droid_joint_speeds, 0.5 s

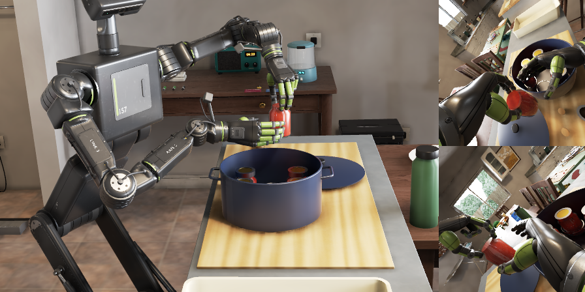R joints 44 11 -68 108 -11 -43 140, 462 192 1034, 15 99 -9, 99 -15 0, 86, tips 15 -4 124, 21 97 125, 4 97 125, -13 98 121, -28 98 106. L joints 123 69 -109 114 96 -60 16, 464 256 1076, 1 0 -100, -86 51 -1, 44, tips 15 -17 124, 24 -76 126, 7 -77 125, -10 -43 56, -22 -42 51. Torso joints 411. Base. Camera 1488 -1437 1634, -56 76 -33, 81 58 -5

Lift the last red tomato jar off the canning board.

[0.01, -0.36, -0.05, -0.39, -0.17, 0.04, 0.05, 0.10, 0.000, 0.000, 0.000, 0.000, 0.000, 0.000, 0.000, 0.000, 0.000, 0.000, 0.000, 0.000, 0.000, 0.000, 0.000, 0.00, 0.00, 0.00, 0.00, 0.00, 0.00, 0.00, 0.70, 0.000, 0.000, 0.000, 0.000, 0.000, 0.000, 0.000, 0.000, 0.000, 0.000, 0.000, 0.000, 0.000, 0.000, 0.000, -0.001, 0.000, 0.000, 0.000]
